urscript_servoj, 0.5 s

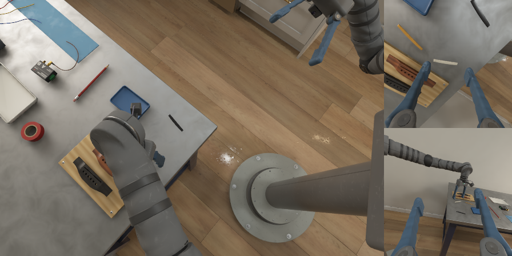R joints -9 28 40 138 -93 95 -87, 344 -238 274, 41 91 -7, 86 -36 35, 124. L joints 77 17 -78 66 -141 112 -77, 642 96 54, 0 -2 -100, -100 -5 0, 84. Camera 475 172 735, 8 -28 -96, -96 -28 0
servoj([-0.1651, 0.4863, 0.7008, 2.4076, -1.6166, 1.6660, -1.5216]) # right
rq_move(0) # right
servoj([1.3519, 0.3051, -1.3527, 1.1531, -2.4556, 1.9617, -1.3408]) # left
rq_move(81) # left

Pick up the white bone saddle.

servoj([-0.1655, 0.4856, 0.7013, 2.4071, -1.6158, 1.6663, -1.5227]) # right
servoj([1.3576, 0.2657, -1.3763, 1.0784, -2.4506, 1.9441, -1.3610]) # left
